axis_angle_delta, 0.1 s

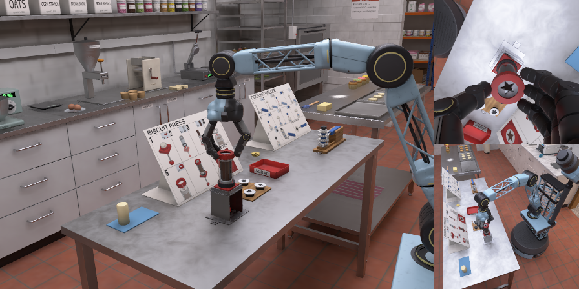R 710 111 232, 1 0 -100, 93 37 1, 53, tips 0 -37 176, 30 30 177, 0 39 178, -30 31 177. Base. Camera 124 1245 661, 46 -84 -30, -88 -47 -3

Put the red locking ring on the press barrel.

position: 0.0 0.0 -0.1; rotation: 0.00 0.00 -1.00 21.0; gripper: 3.8; thumb: 0.0 0.5 -0.1; index: 0.0 0.0 0.0; middle: 0.0 -0.8 -0.1; ring: 0.0 0.0 0.0
base: 0.0 0.0 0.0
